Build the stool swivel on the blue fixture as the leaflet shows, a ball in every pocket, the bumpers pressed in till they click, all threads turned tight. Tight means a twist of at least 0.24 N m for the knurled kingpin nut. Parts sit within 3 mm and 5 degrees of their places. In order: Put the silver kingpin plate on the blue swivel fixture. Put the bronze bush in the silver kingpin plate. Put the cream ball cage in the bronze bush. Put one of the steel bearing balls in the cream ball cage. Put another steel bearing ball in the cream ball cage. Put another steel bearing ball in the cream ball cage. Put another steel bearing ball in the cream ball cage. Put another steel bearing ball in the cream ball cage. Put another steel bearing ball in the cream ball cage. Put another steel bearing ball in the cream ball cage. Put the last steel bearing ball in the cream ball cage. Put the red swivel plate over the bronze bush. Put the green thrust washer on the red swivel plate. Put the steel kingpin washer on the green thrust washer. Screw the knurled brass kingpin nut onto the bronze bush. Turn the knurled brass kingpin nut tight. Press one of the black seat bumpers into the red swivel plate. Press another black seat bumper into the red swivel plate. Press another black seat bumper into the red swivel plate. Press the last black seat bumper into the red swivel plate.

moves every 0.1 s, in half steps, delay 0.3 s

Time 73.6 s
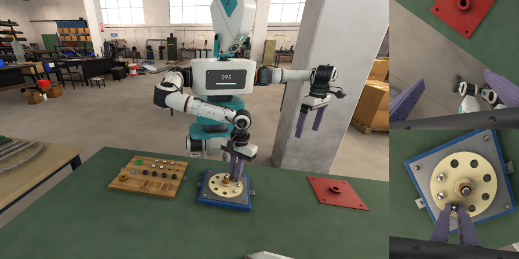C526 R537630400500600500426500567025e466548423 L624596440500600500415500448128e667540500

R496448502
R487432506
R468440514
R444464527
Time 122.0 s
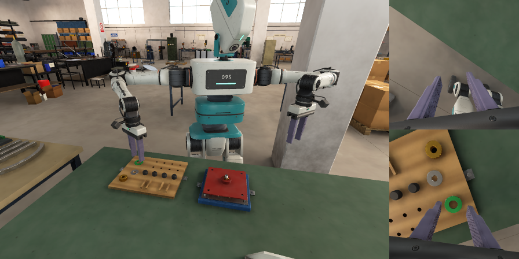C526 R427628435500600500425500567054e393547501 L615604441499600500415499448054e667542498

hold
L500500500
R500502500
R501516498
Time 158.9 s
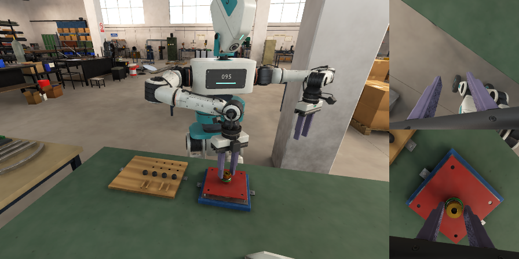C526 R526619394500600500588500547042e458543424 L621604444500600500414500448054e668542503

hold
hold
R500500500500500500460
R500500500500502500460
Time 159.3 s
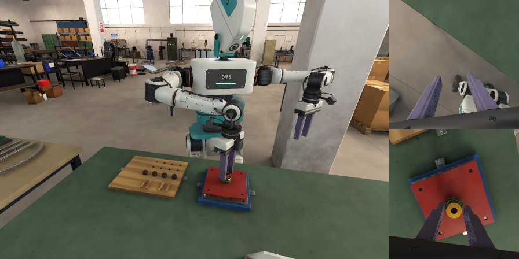C526 R526619394500600500565500576042e458544424 L621604444500600500415500448054e668542503

R500500500500502500460
R500500500500510500462
R500500500500546500500e500496500
R500500500500584500500
R500500500500602500500e499494502
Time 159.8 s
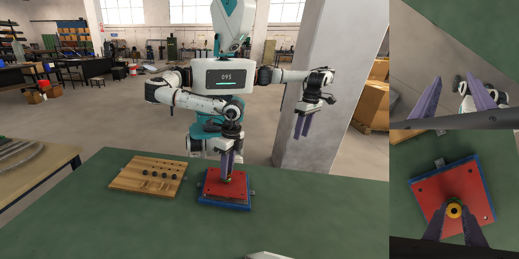C526 R526619394500600500567500574031e458544424 L621604444500600500414500448054e668542503

R500500500500606500500
R500500500500606500500
R500500500500606500500e497496501 Le499500502
R500500500500606500500
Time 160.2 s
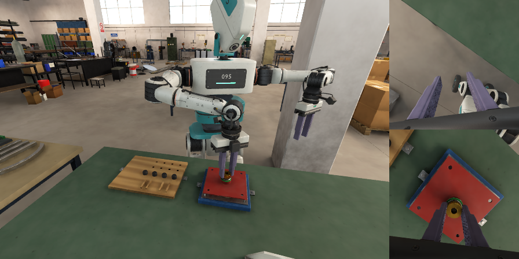C526 R526619394500600500597500523031e458543424 L621604444500600500414500448054e668542503

R498500499500606500500
R498500499500606500500e500496500
R498500499500606500500
R497500501500606500500
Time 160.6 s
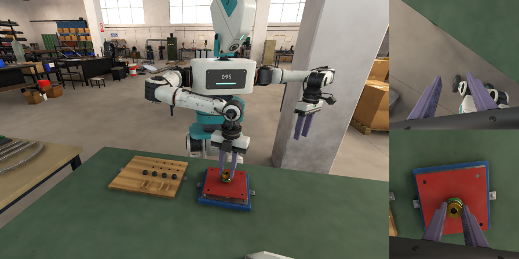C526 R526620394500600500585500447031e458543424 L621604444500600500414500448054e668542503

R497500501500606500500e497498501
R497500501500606500500
R497500501500606500500e500494500
R497500501500606500500
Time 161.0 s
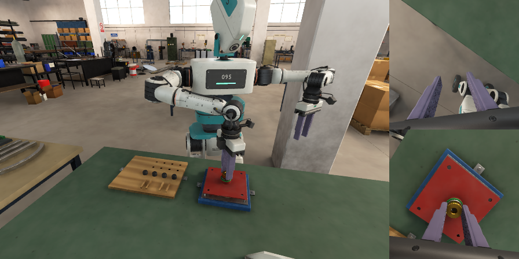C526 R526620393500600500521500402031e458543424 L621604444500600500415500448054e668542503

R497500501500604500500
R497500501500606500500e500494500
R499500502500606500500
R499500502500606500500
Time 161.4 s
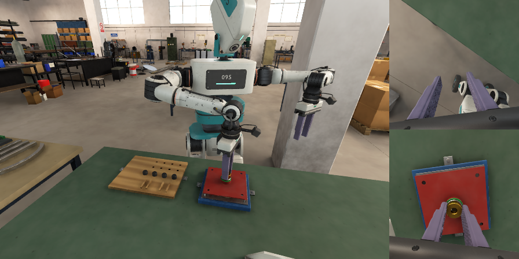C526 R526620393500600500445500416031e458542424 L621604444500600500414500448054e668542503

R499500502500606500500e503494499
R499500502500606500500
R499500502500606500500
R499500502500606500500e503496499
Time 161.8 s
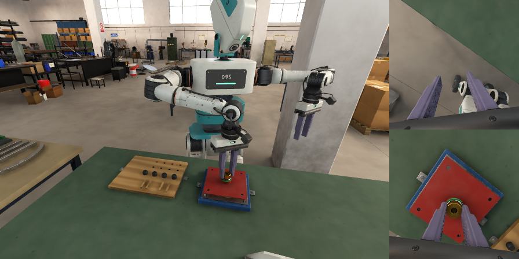C526 R526620393500600500400500491031e458541424 L621604444500600500414500448054e668542503

R499500502500604500500
R499500502500604500500
R499500502500606500500e503496499
R499500502500606500500
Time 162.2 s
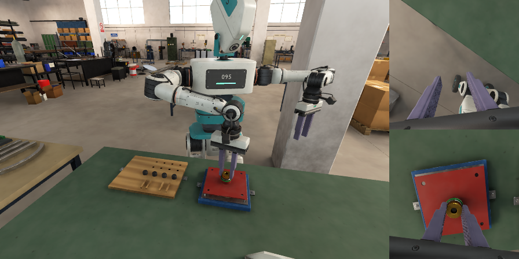C526 R526620393500600500423500564031e458540424 L621604444500600500414500448054e668542503

R499500502500598500500e503494499
R499500502500562500500
R500500500500522500500
R500500500500504500500
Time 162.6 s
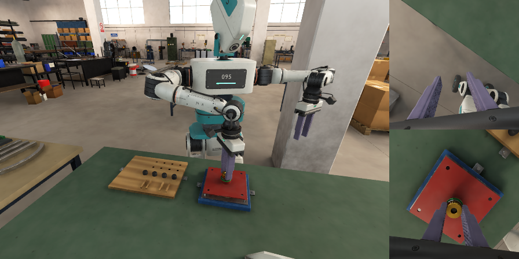C526 R526620393500600500482500598031e458540424 L621604444500600500414500448054e668542503

hold
hold
R500500500500498500511
hold
R500500500500498500500
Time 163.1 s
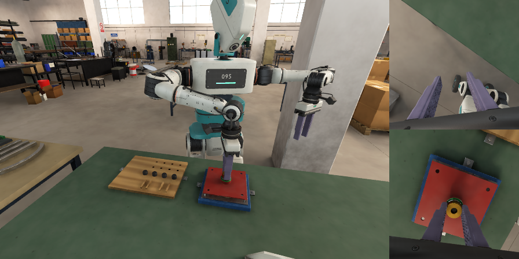C526 R526620393500600500500500600031e459539424 L621604444500600500414500448054e668542503

R500500500500490500500
R500500500500454500500
R500500500500416500500e500502500
R500500500500398500500
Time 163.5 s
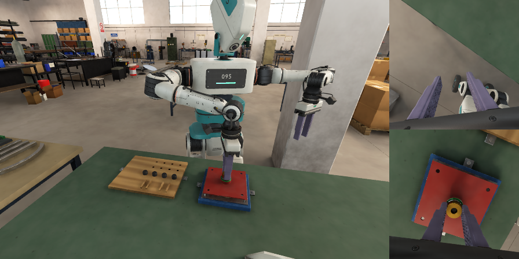C526 R526620393500600500499500600031e459539424 L621604444500600500414500448054e668542503

R500498500500394500500
R500498500500394500500e497500501
R500502500500394500500
R500500500500394500500
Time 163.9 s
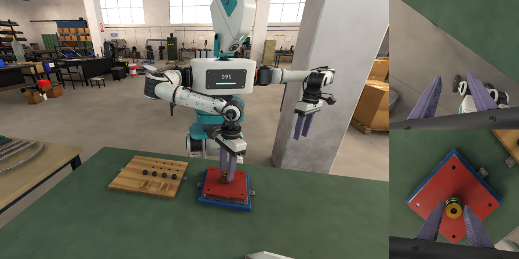C526 R526620394500600500441500580042e458540424 L621604444500600500414500448054e668542503

R500500500500394500500e500500500
R500500500500396500500
R500500500499396502500
R500500500499394502500
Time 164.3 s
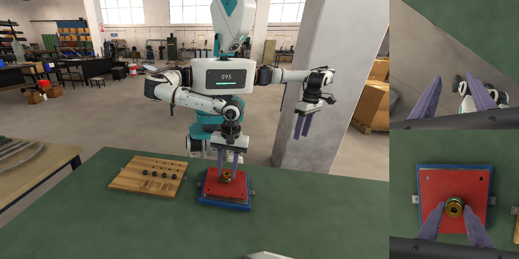C526 R526620394500600500403500523042e458541424 L621604444500600500415500448054e668542503

R502500501500394500500e500502500
R500500500500394500500
R498500499500394500500
R500500500500394500500e500502500
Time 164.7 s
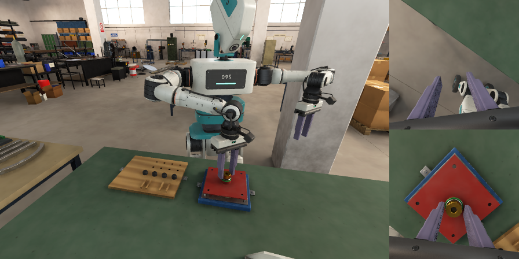C526 R526620394500600500415500447042e458542424 L621604444500600500414500448054e668542503

R500500500500394500500
R500500500499394502500e505498499
R500502500499396502500
R500500500500396500500
